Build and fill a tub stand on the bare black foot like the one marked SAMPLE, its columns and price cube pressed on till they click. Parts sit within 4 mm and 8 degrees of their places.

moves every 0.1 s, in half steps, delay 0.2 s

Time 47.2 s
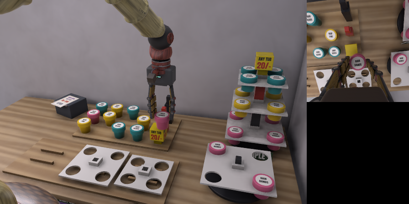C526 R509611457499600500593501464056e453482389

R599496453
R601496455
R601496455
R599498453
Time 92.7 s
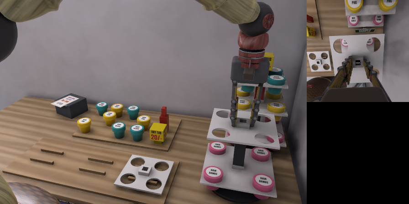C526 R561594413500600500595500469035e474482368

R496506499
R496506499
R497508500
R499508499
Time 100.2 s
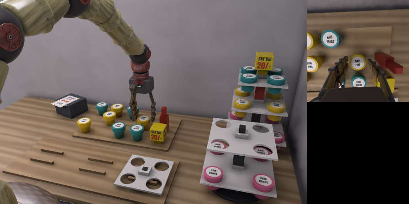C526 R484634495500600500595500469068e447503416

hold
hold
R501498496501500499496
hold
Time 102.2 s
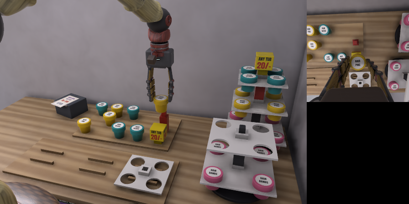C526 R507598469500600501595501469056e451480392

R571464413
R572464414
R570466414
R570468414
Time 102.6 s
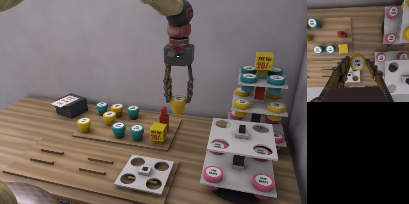C526 R522591451499600501595501469056e455476382

R570468414
R571468413
R570470414
R570474414
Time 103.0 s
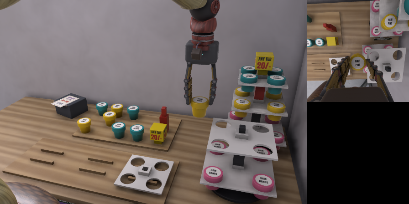C526 R538585433499600501595501469056e460474373

R570478414
R571480413
R571484413
R570494412
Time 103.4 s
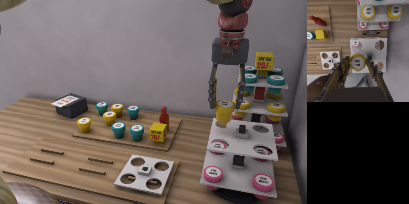C526 R553581416499600501595501469056e466475366

R568506416
R556520432
R540532449
R519534471497498497500
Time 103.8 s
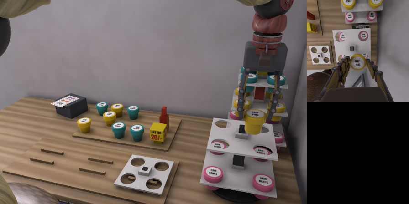C526 R568583399499600501595501469056e475479361

R507526487
R499512499
hold
hold
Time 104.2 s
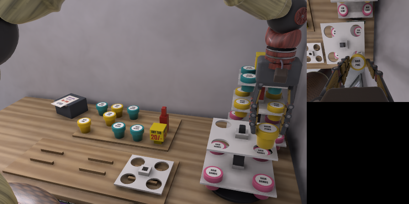C526 R571589395500600500595500470056e478482360

hold
hold
hold
R493496502
hold
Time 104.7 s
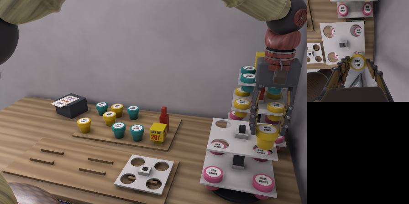C526 R571589395500600500595500470056e478482360

hold
R496496499
hold
hold
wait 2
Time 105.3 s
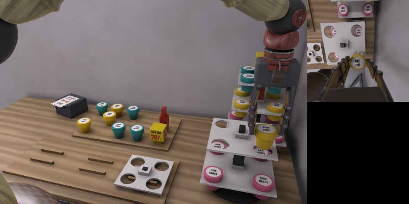C526 R571589395500600500595500470056e477481360

hold
R499506499
R499518499
R497530500
R497532500
R497532500
R497528500
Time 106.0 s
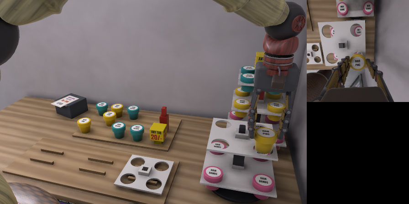C526 R571594395500600500595500470056e479484361

R496522499
R496514499501500499512
R497504497
R497498497
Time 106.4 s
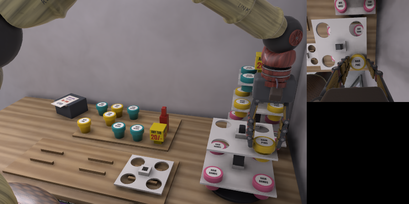C526 R571600395500600500595500470056e481486361

hold
hold
hold
hold
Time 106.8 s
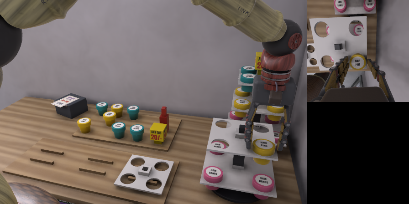C526 R571601395500600500595500470069e481486361

hold
R496478499
R494460500
R485444510
R470444524
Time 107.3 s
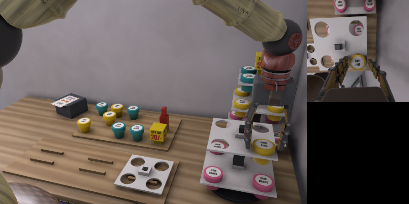C526 R571599395500600500595500470069e479484361

R446458545
R425476564
R413496575
R412504576
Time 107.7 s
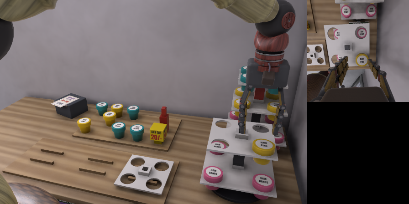C526 R563590402501600500595499470069e471478363

R413512575
R414514573
R414518573
R413518575
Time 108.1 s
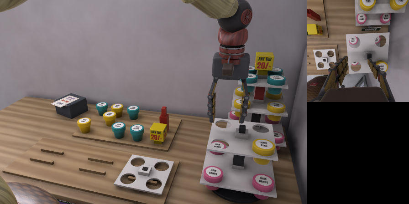C526 R545592418501600500595499470069e462475369

R413522575
R413524575
R416524575501502501500
R416524575
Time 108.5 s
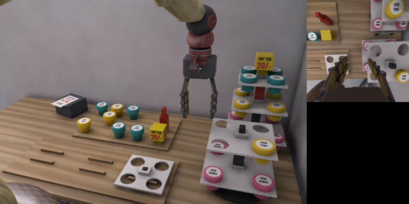C526 R527597434501600499595499470069e455474375

R414526573
R414528573
R414528573
R416526575
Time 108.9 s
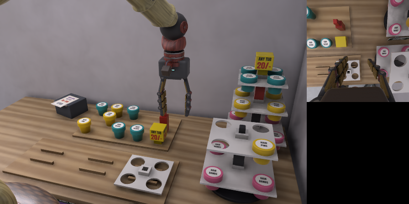C526 R510603450501600499595499469069e449476384

R417524573
R417526573
R417528573
R417528573
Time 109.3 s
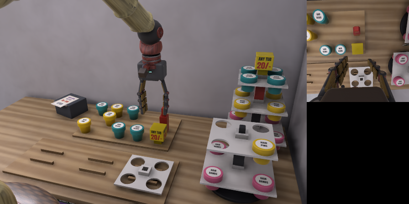C526 R492609465501600499595499469069e444480393

R417526573
R417526573
R419524575
R419526572
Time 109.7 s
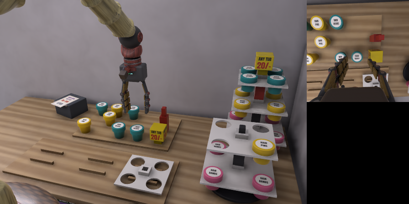C526 R474615481501600499595499469069e437485403

R419526572
R421526569
R430522563
R441518551
